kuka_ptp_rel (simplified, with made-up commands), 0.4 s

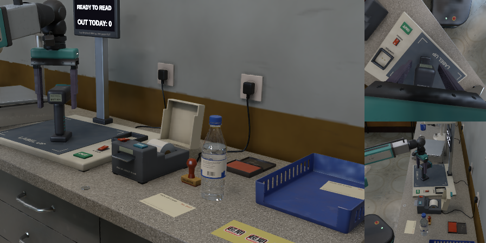R joints 30 98 99 0 -98 -23, 578 -308 986, -1 0 -100, 12 99 0, 89. Torso joints 648. Camera -812 -545 1286, 96 -10 -25, -10 -100 2

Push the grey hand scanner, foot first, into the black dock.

PTP_REL {A1 -0.90, A2 -0.33, A3 24.2, A4 0.00, A5 0.33, A6 0.90}
